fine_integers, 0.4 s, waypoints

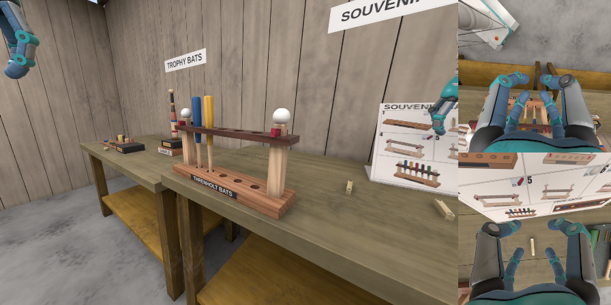R 456 -671 189, 10 -21 -97, -98 14 -13, 59, tips 0 -36 123, 36 0 123, 0 36 123, -36 0 123. L 465 233 290, 3 -1 -100, -1 100 -1, 28, tips 0 20 123, 21 0 123, 0 -21 123, -21 0 123. Base. Head -12 15. Camera 169 -20 235, 94 -20 -26, -21 -98 0
45616,-67062,18855,19898,-23236,3426,5895,0,-3643,12311,3631,0,12310,0,3592,12307,-3596,0,12299,46549,23281,28959,-101,31115,-144,2758,0,2033,12287,2052,0,12295,0,-2066,12303,-2101,0,12332,0,0,0,-2109,2618

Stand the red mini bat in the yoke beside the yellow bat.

39040,-74367,14698,20546,-23418,550,5919,0,-3653,12309,3652,0,12308,0,3663,12305,-3667,0,12297,46522,23208,28987,-100,31119,-138,2765,0,1926,12263,2020,0,12310,0,-2056,12307,-2142,0,12337,-45,6,-10,-2105,2619
